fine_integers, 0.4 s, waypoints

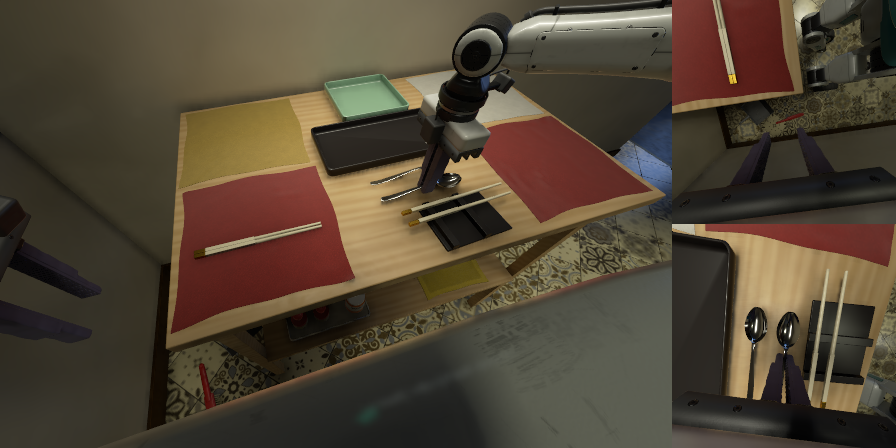R 455 -321 23, 0 0 -100, -100 -1 0, 6. L 340 271 78, 0 0 -100, -100 0 0, 49. Base. Head -17 54. Camera 140 -22 422, 56 -17 -81, -30 -96 0
45508,-32114,2336,-22274,22118,1,606,34010,27055,7800,-22171,22197,7,4913,0,0,0,-3003,9486

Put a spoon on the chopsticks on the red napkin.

45474,-30534,5336,-22200,22233,113,459,34003,27054,7762,-22142,22232,4,4913,-52,-7,2,-3049,9466
